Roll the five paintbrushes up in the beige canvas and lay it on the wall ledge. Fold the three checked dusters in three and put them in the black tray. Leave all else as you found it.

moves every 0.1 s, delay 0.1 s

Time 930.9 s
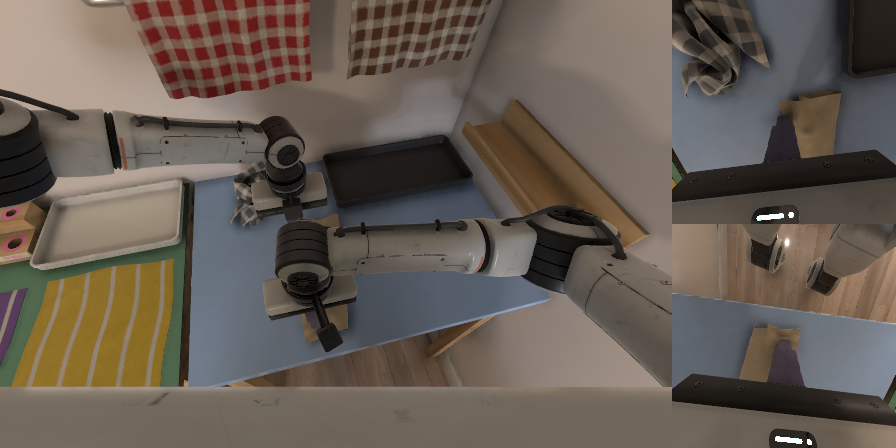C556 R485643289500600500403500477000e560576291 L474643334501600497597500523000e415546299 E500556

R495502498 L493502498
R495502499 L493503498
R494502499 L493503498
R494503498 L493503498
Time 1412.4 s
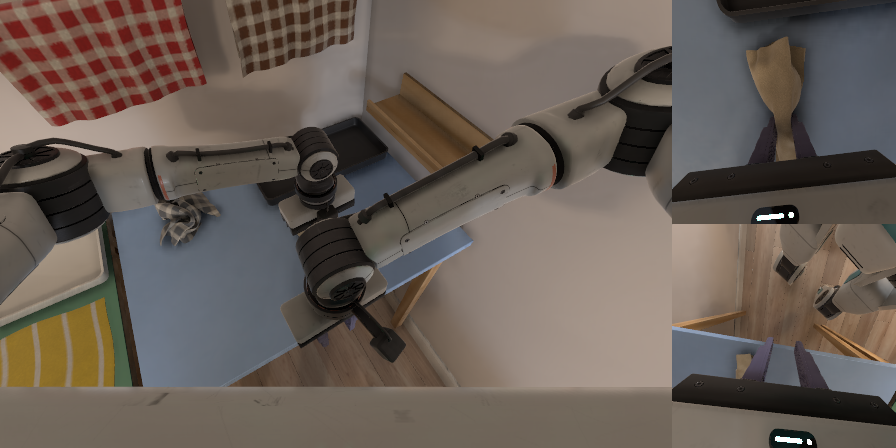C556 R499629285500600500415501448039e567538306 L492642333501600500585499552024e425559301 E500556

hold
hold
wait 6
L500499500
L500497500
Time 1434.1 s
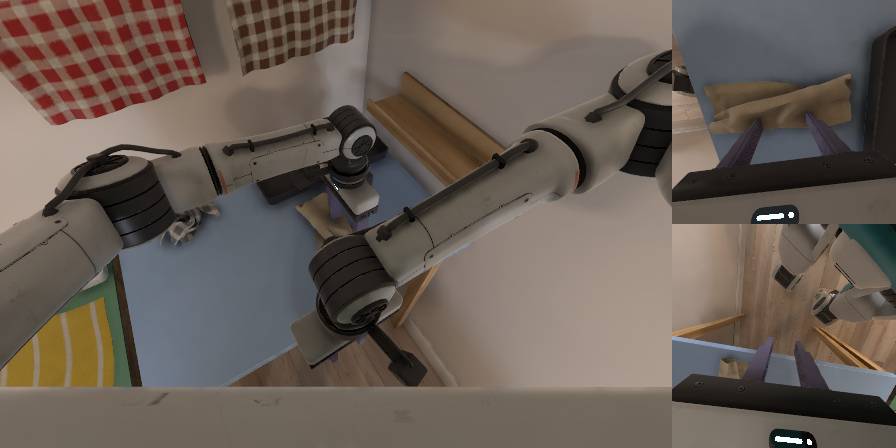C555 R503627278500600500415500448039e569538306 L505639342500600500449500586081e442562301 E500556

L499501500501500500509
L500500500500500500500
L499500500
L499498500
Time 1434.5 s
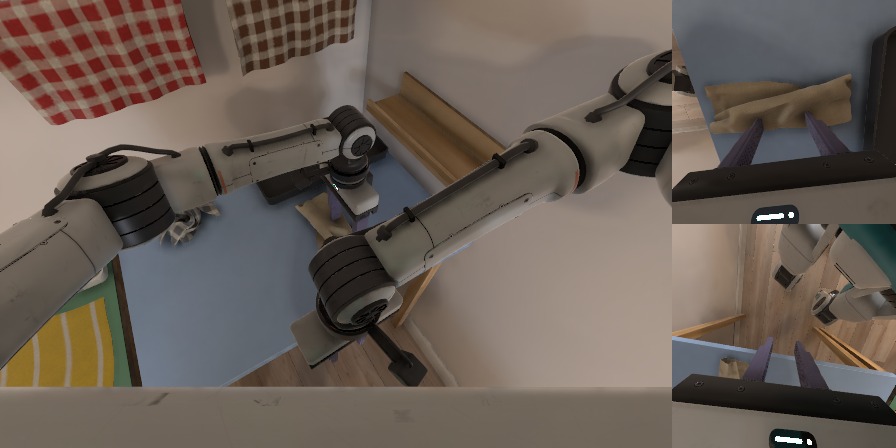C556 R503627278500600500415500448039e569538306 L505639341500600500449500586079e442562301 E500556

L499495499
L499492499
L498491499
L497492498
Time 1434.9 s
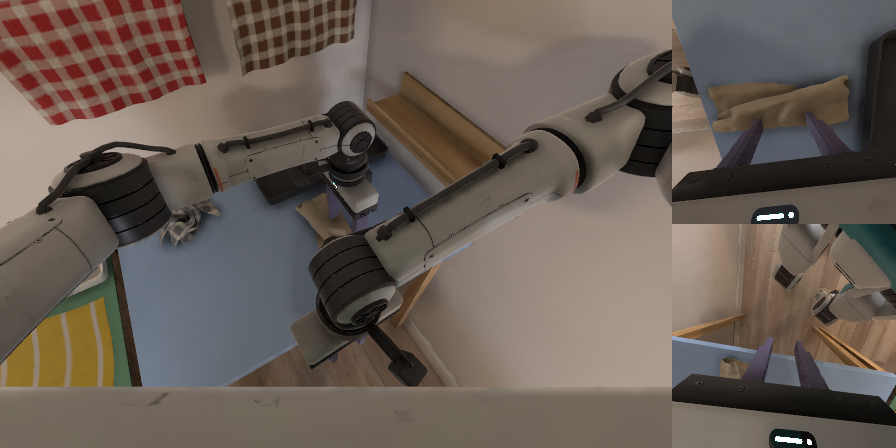C556 R503627278500600500415500448039e569538305 L504637341500600500449500586080e441561301 E500556

L495495497
L494497496
L493498496
L493499496
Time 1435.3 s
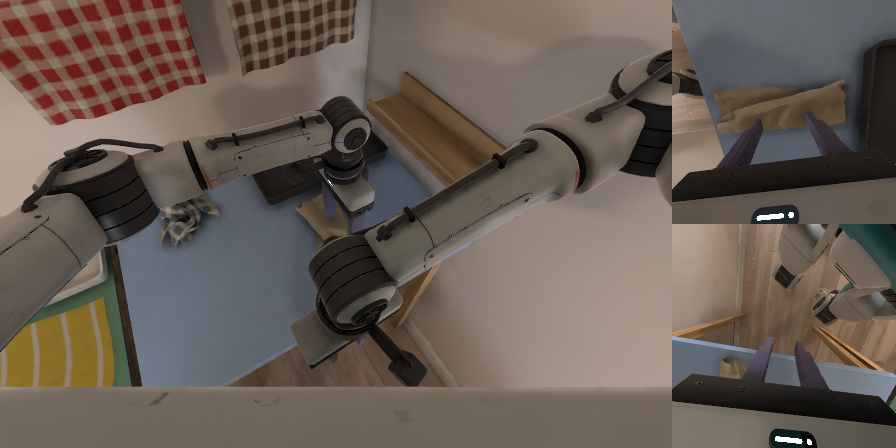C556 R503627278500600500415500448039e569538305 L502634340500600500449500586080e438560302 E500556

L493500496
L494501496
L496502497
L497504498
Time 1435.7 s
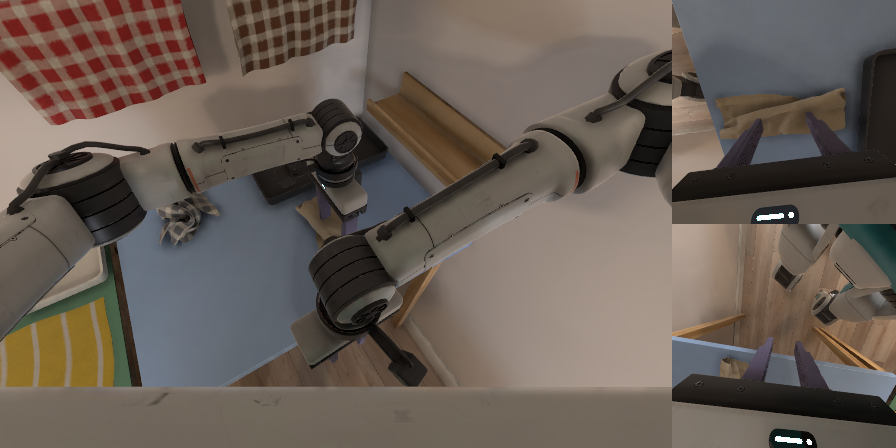C556 R503627278500600500415500448039e569538305 L499634338500600500449500586080e434561301 E500556

L498504499
L499504500
hold
L500502500
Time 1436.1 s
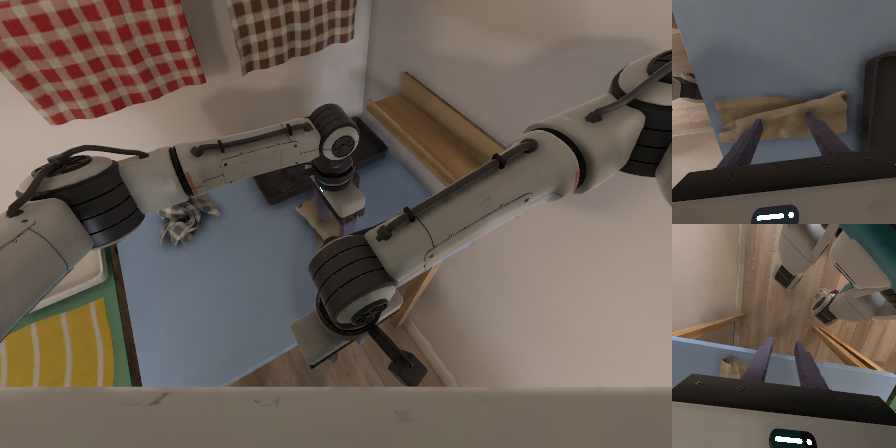C556 R503627278500600500415500448039e569538305 L499636338500600500449500586080e433562301 E500556

hold
hold
hold
hold
L500502500
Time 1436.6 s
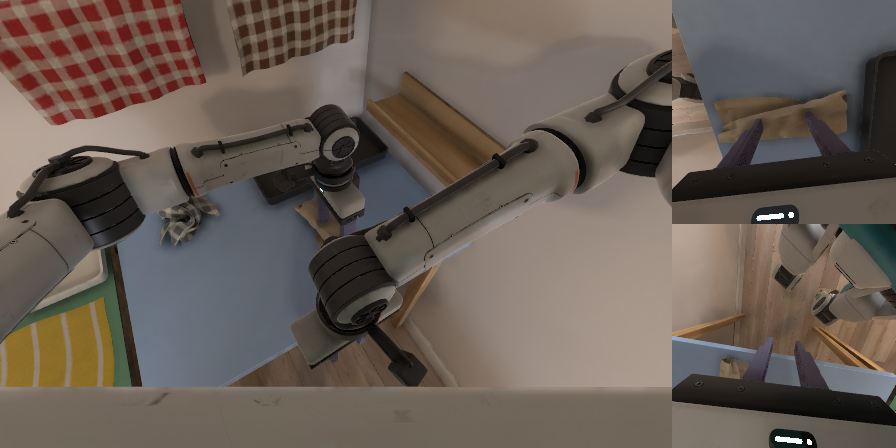C556 R503628278500600500415500448039e569538305 L499636338500600500449500586080e433562301 E500556

L500503500
L500504500
L499506500
L500500500
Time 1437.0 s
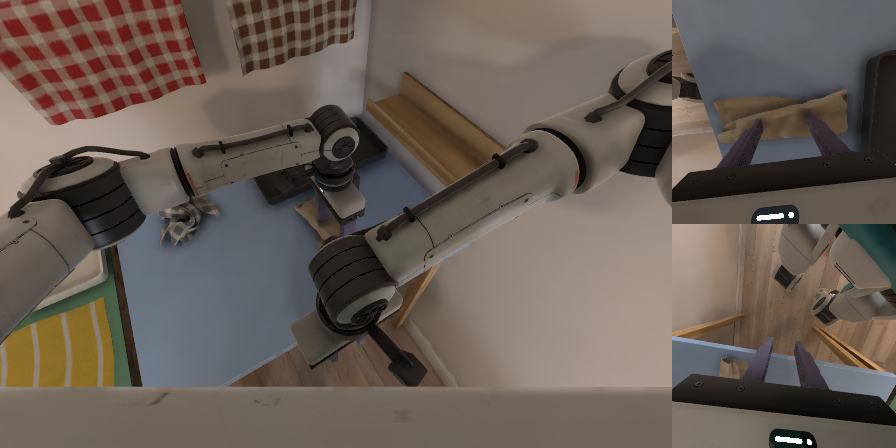C555 R503627278500600500415500448039e569538306 L499636338500600500449500586080e433562301 E500556

L499500500
hold
hold
hold
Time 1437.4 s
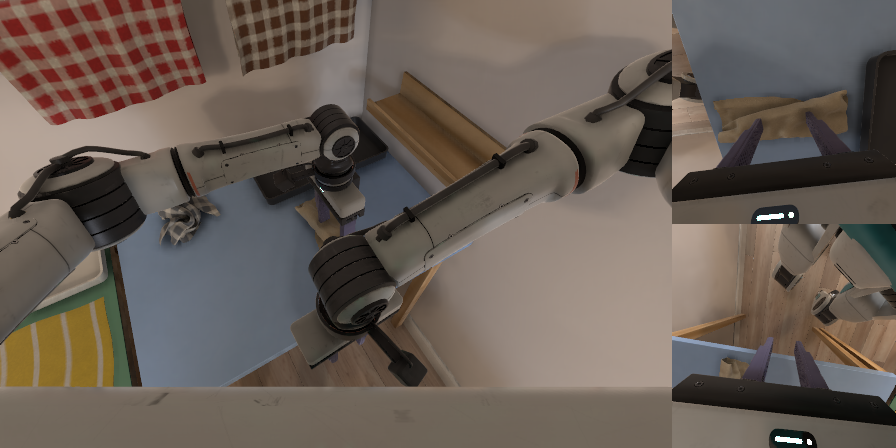C556 R503628278500600500415500448039e569538305 L499636338500600500449500586080e433562301 E500556

hold
hold
hold
hold
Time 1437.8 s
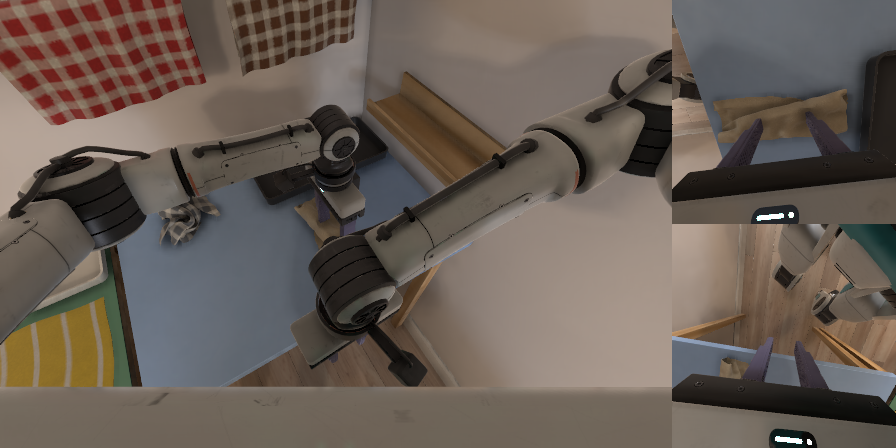C556 R503627278500600500415500448039e569538305 L499636338500600500449500586080e433562301 E500556

hold
hold
L499501499
L499502499
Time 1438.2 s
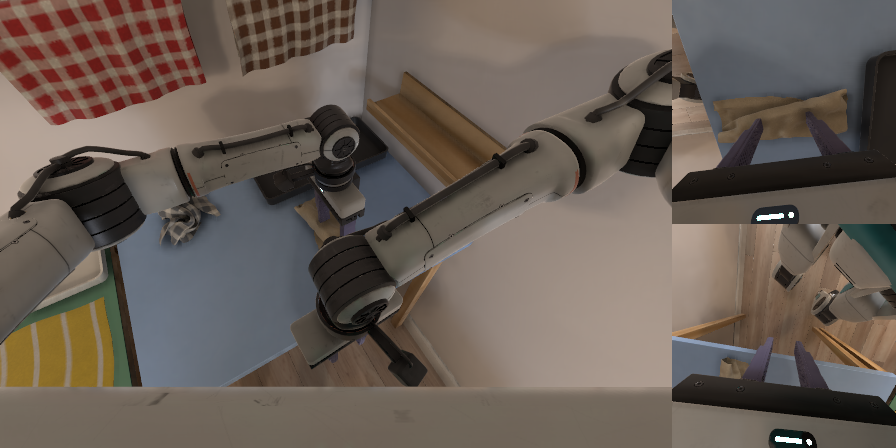C556 R503627278500600500415500448039e569538305 L499636338500600500449500586080e433562301 E500556

L500503500
L501503500
L502502501
L503501502
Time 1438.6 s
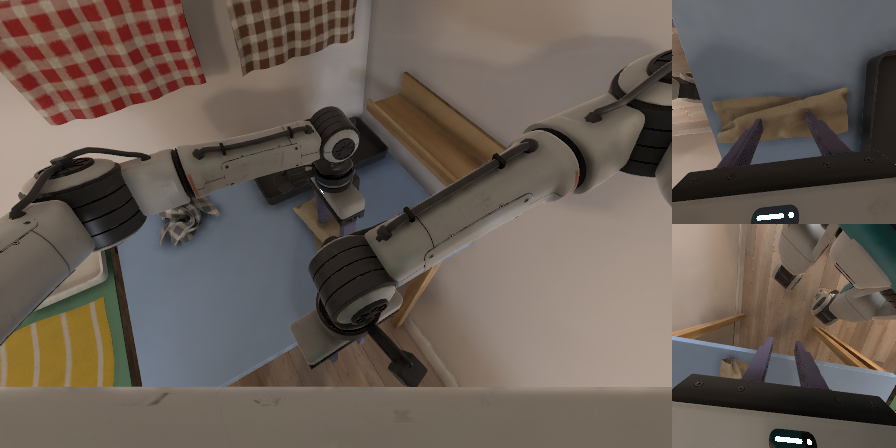C556 R503628278500600500415500448039e569538306 L499637338500600500449500586080e433562301 E500556

L504501502
L505501502
L504502503
L504503503
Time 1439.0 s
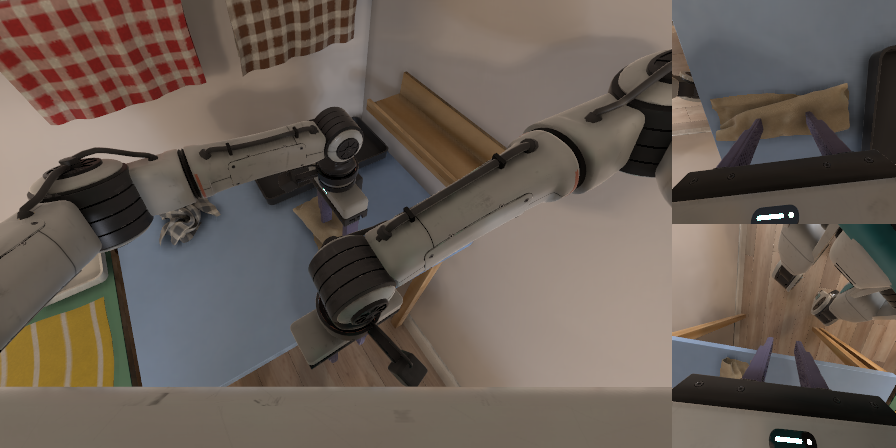C556 R503627278500600500415500448039e569538305 L500638338500600500449500586080e436562301 E500556

L504502502
L504502502
L504502503501500500500
L504503503
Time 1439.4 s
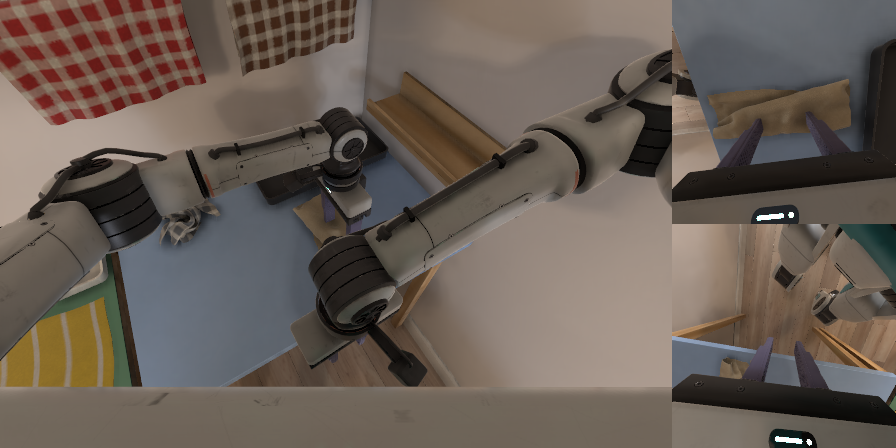C556 R503627278500600500415500448039e569538305 L502639340500600500449500586080e438563301 E500556

L504503502
L504503502
L504502502
L504502502
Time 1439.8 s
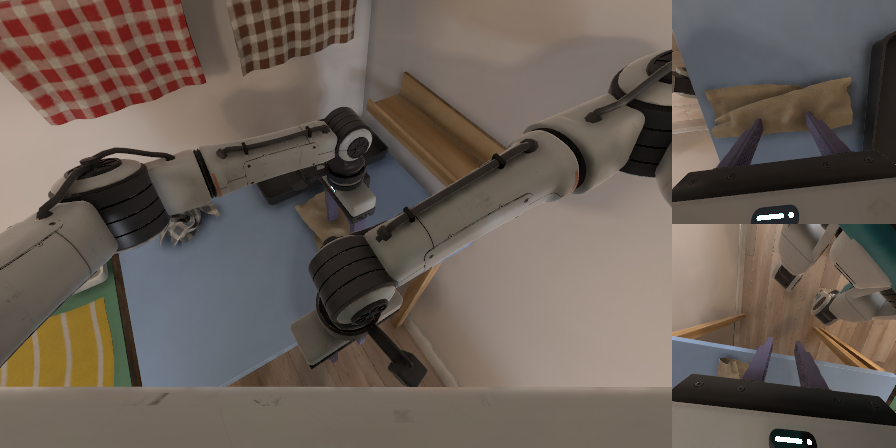C555 R503628278500600500415500448039e569538306 L504639341500600500449500586080e440562301 E500556

L504502502
L504501503
L504502502
L504501502
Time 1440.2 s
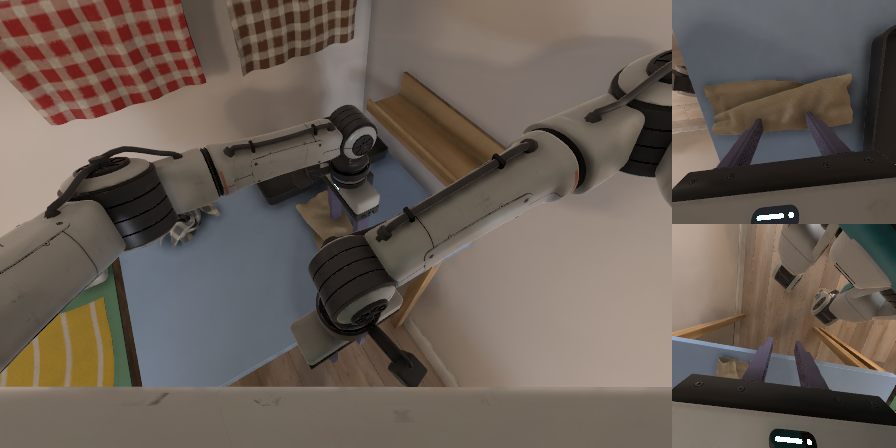C555 R503628278500600500415500448039e569538306 L505639342500600500449500586080e443562301 E500556

L504501502
L504502502
L504502503
L504502503
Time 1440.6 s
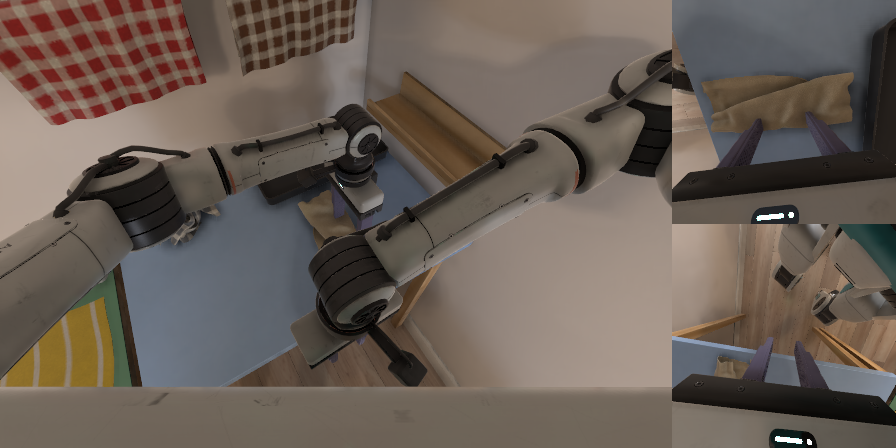C556 R503627278500600500415500448039e569538306 L507639343500600500449500586080e445562301 E500556

L504502502
L503501502
L503501502
L504502503
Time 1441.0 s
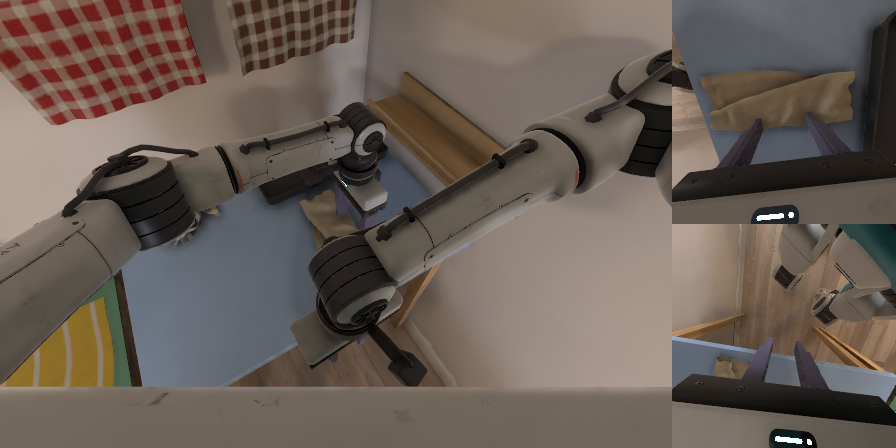C556 R503628278500600500415500448039e569538306 L509639344500600500449500586080e448561301 E500556

L504502503
L504502502
L504502502
L504502502
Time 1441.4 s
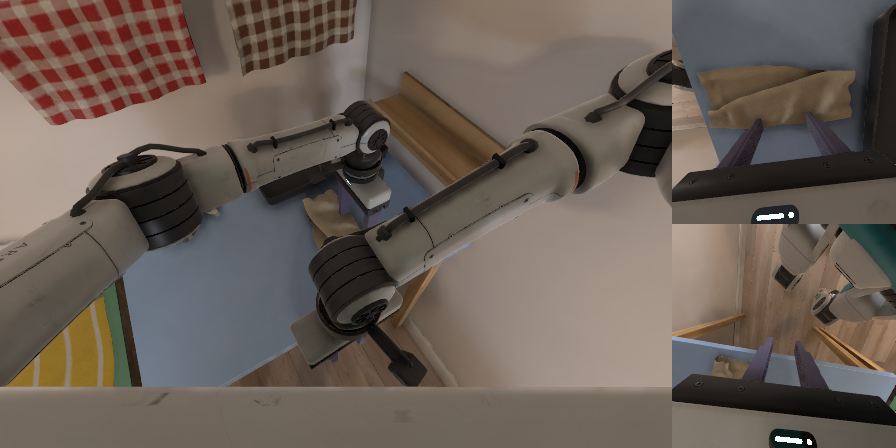C556 R503628278500600500415500448039e569538306 L511639345500600500449500586080e451561300 E500556

L504502502
L504502503
L504502503
L504501503
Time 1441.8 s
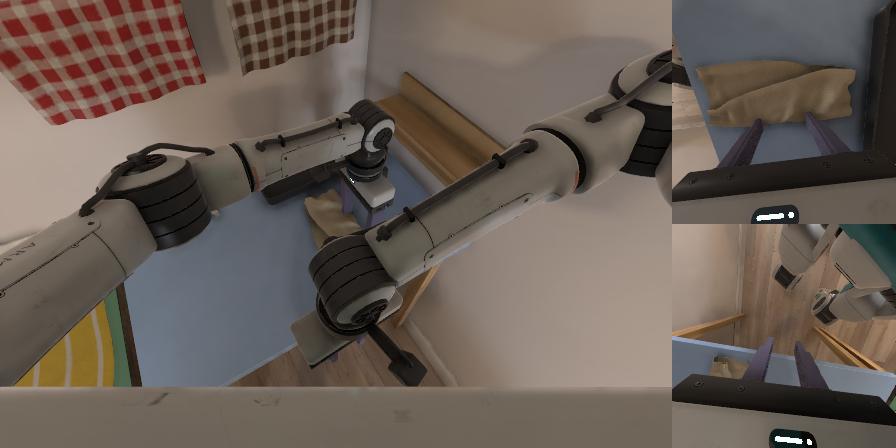C556 R503627278500600500415500448039e569538306 L512639346500600500449500586080e453561300 E500556

L504502503
L503502502
hold
hold
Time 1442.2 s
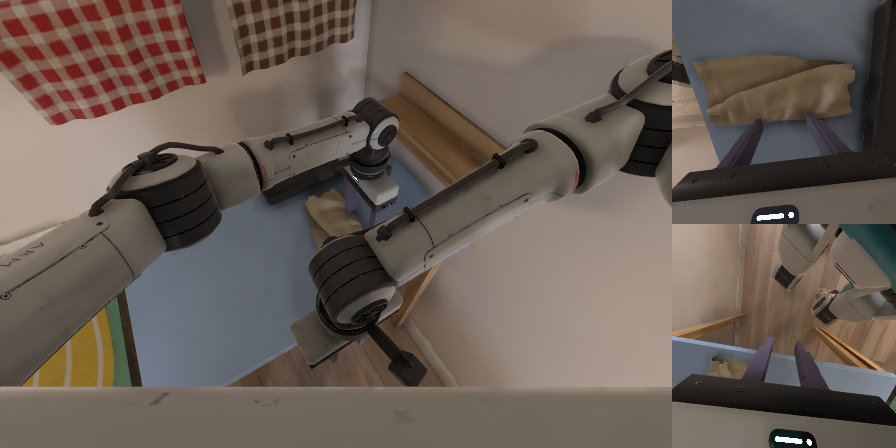C556 R503627278500600500415500448039e569538306 L514639347500600500449500586080e456560300 E500556

L500499500
L499498500
L499495501
L498492500
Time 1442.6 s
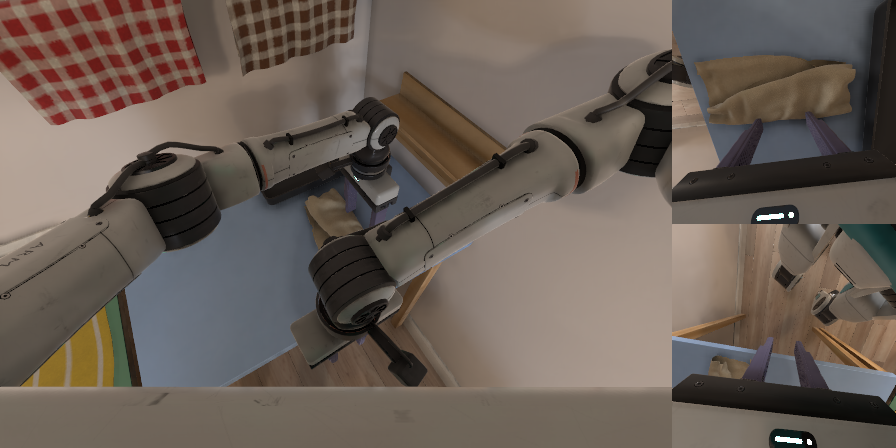C556 R503627278500600500415500448039e569538305 L514639347500600500449500586080e456560300 E500556

L496490499
L494490499500500500495
L491491499
L488493498499501500490
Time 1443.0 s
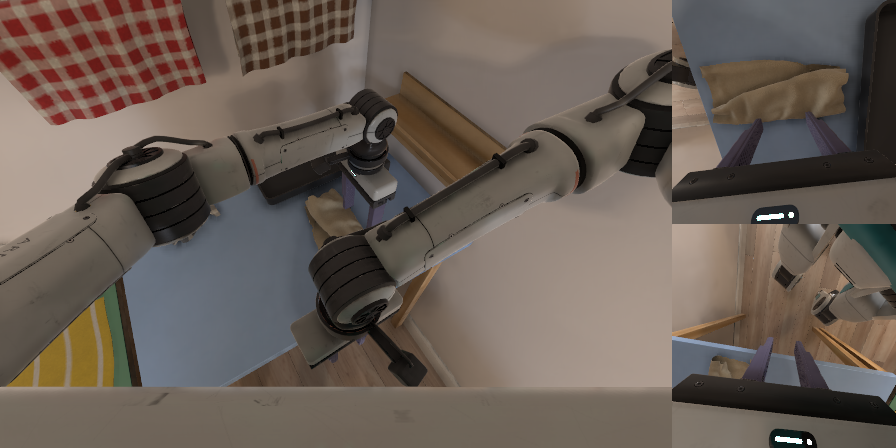C556 R503627278500600500415500448039e569538305 L512635346500600501449499586080e452559301 E500556

L485494498499502500500
L483495498500502500485
L483496498500502500500
L484496498500502501495
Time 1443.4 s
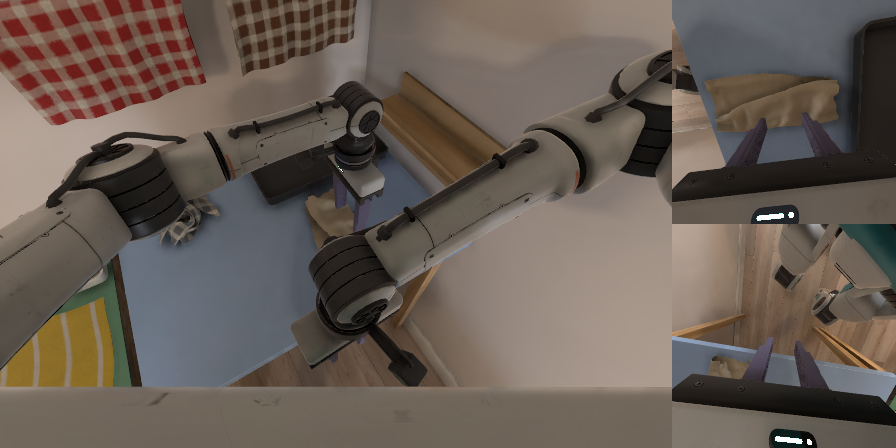C556 R503627278500600500415500448039e569538305 L506632346500600501451500587065e444559302 E500556

L485496498500502501500
L487496498499502500500
L491497498
L495499499500501500500
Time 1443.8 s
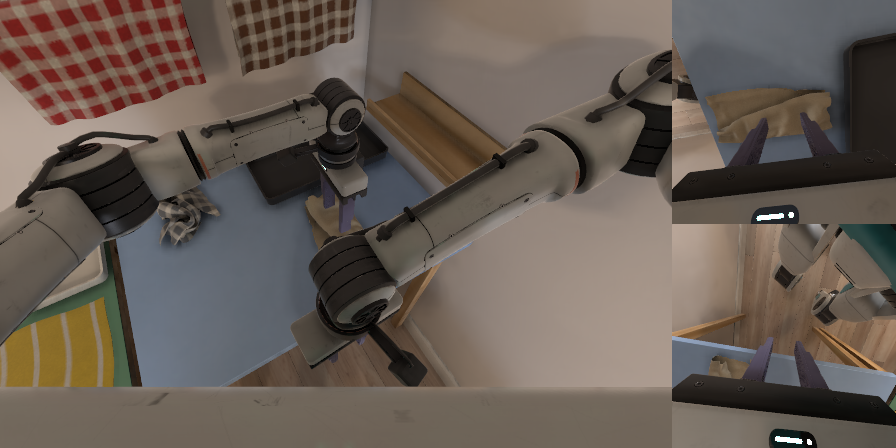C556 R503627278500600500415500448039e569538305 L499630345500600501454499589060e437559302 E500556

L498500500
hold
hold
L500500498
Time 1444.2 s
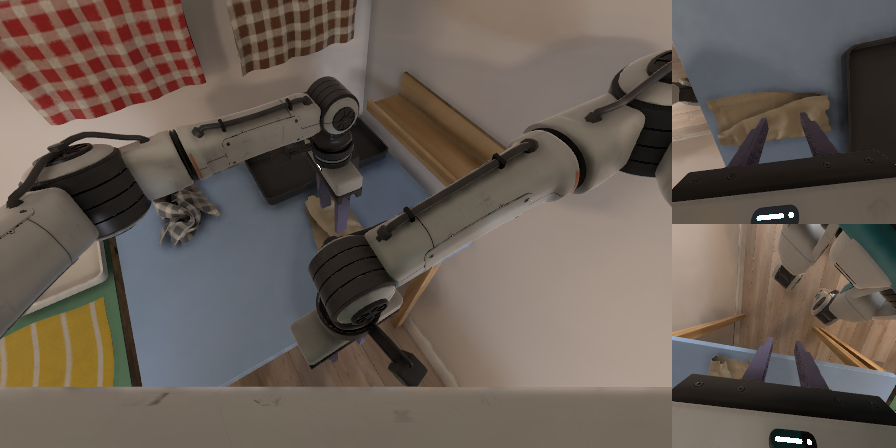C556 R503627278500600500415500448039e569538305 L498630345500600501455499589060e436559302 E500556

L499501495500501500503
L498503492500502500500
L497504488499503500507
L496505485499504500500
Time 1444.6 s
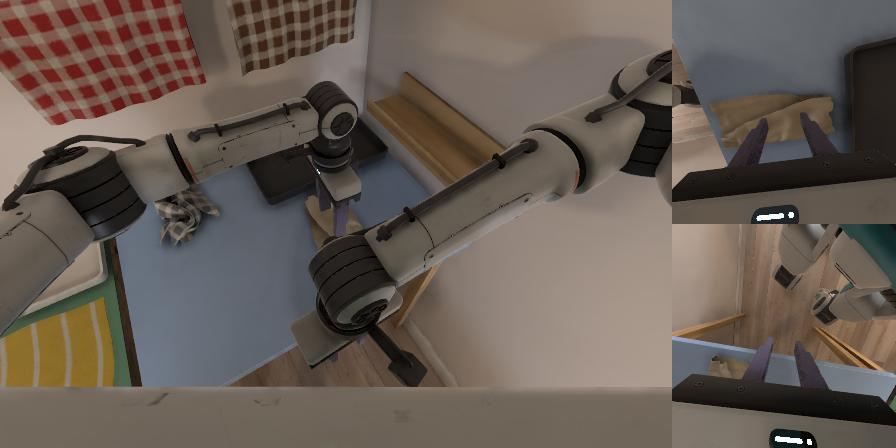C556 R503627278500600500415500448039e569538305 L497631342500600501457499590060e434560302 E500556

L496506483500505500503
L496507484500504500500e489502498
L496507485499503500500
L497507488499502500500
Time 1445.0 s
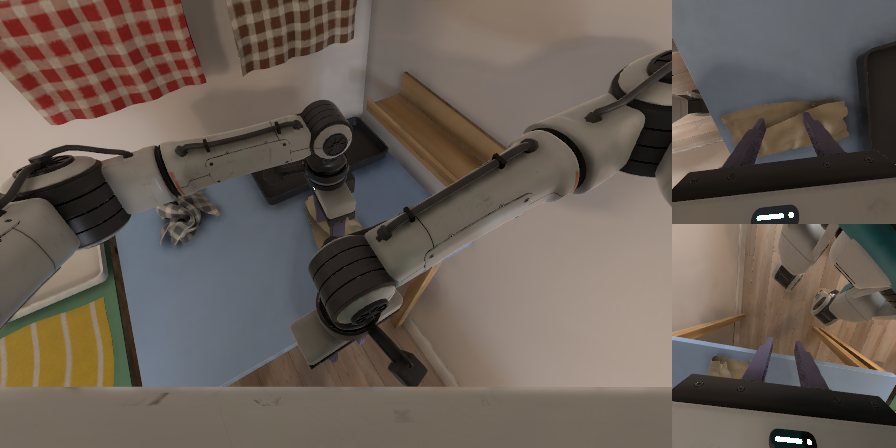C556 R503627278500600500415500448039e569538305 L496633335500600500462500593070e429561301 E500556

L498509490499502500500
L498509493
L498508496
L499507497
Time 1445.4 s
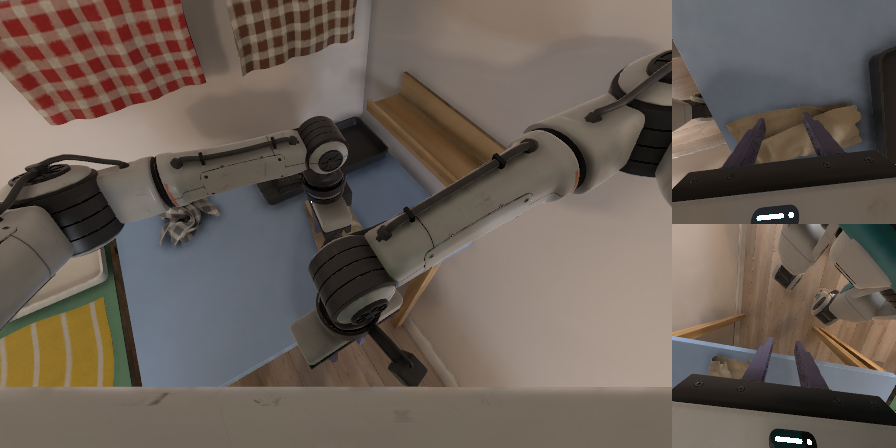C556 R503628278500600500415500448039e569538305 L495637331500600499465501594070e427563299 E500556

L500506498
L500505499
L500504500
L500503500
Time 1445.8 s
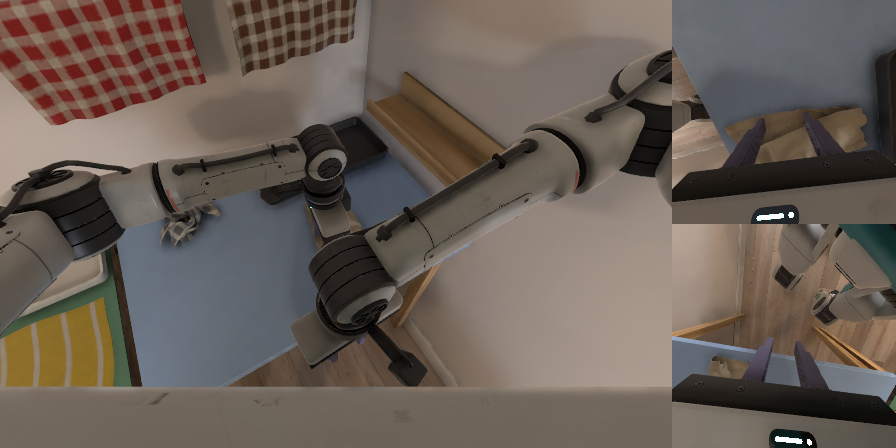C556 R503628278500600500415500448039e569538305 L494639330500600499465501594070e427565299 E500556

L501503500
hold
L500501500
hold
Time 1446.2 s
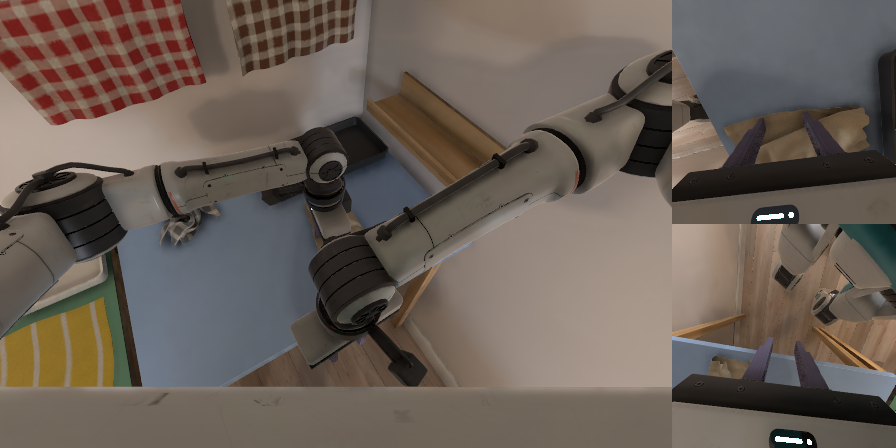C556 R503628278500600500415500448039e569538305 L495641330500600499465501594070e427565299 E500556

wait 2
L500501500
L500502500
L500503500
L500503500
L500503500
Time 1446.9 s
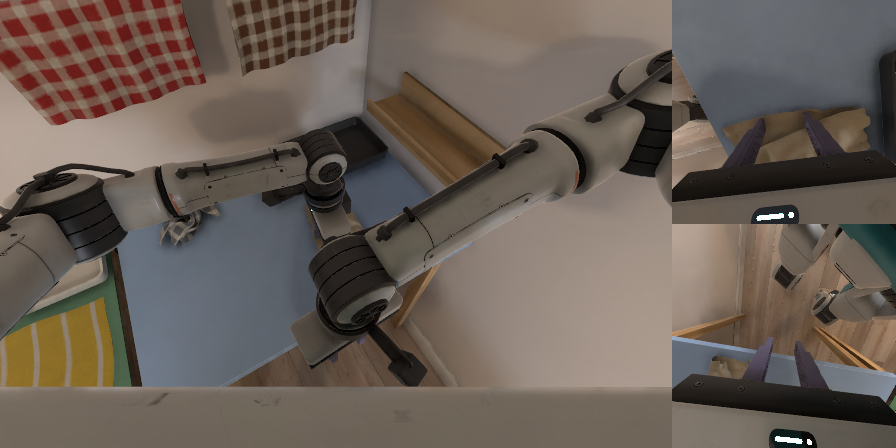C556 R503628278500600500415500448039e569538305 L495641330500600499465501594070e427566298 E500556

L500502500
L500502500
hold
L500502500500500500500
hold
